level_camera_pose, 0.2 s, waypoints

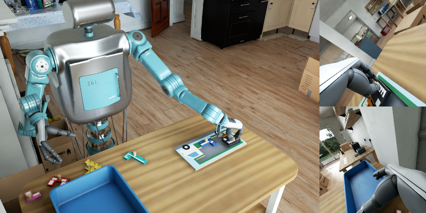R -344 683 786, 85 52 -8, -23 23 -95, 96, tips 15 -12 123, 21 106 124, 4 106 125. L 357 854 1051, 15 97 17, -95 19 -24, 7, tips 16 -35 124, 21 -56 125, 4 -57 125. Base. Camera 1706, 0 54 84, 100 0 0
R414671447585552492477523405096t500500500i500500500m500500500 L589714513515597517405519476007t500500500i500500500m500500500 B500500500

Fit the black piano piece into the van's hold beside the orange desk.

L589714513515597517405519477000t500496499i500501500m500502499
